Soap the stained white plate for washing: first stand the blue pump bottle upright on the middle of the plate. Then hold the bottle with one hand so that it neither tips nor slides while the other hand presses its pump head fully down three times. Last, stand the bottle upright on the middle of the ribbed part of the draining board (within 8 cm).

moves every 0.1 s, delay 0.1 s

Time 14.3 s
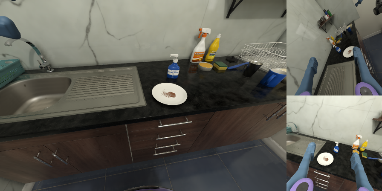C541 R579496298464516592593511534100e643553260 L445500306582515555545542421100e360555246

hold
R504499505500499500500
R511498514499498499500
R519498526498496498500
R526498537498494497500
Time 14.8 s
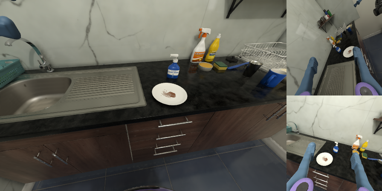C541 R583496302462518591593510536100e642555261 L445500306582515555545542421100e360555246

R528501544498494497500
R525506546498494497500
R521510547498494497500
R518513547499494497500
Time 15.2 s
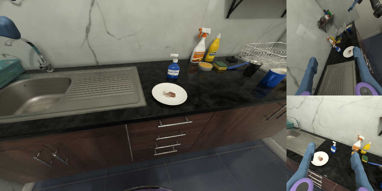C541 R594497322454523586589508545100e641560262 L445500306582515555545542421100e360555246

R514518547499494497500
R509522547498494496500
R505525546498494496500
R502527545498494497500
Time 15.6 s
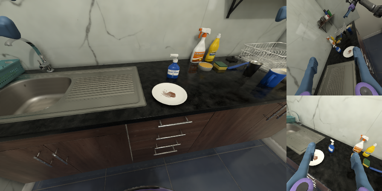C541 R599506343447528580584505554100e641561262 L445500306582515555545542421100e360555246

R498530544498494497500
R495532542498493497500e505480498
R494527533499494497500e505477498
R494519523499497498500e504479498
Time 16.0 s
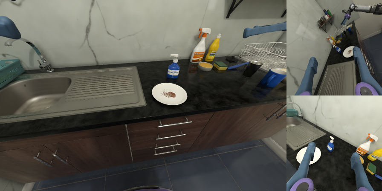C541 R598520362441534573578503562100e642554262 L445500306582515555545542421100e360555246

R493514516499497499500e505472494
R494513514499497499500e507455486
R497514514499498499500
R496516516499498498500
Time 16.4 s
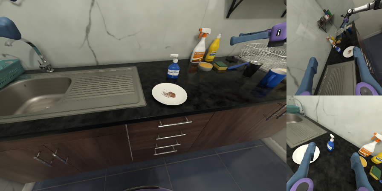C541 R596527369438536569575502566100e645540258 L445500306582515555545542421100e360555246

R493520520499497498500
R490523523499496498500e488468519
R488528525499496498500e485472526
R484533527498495498500e482480534
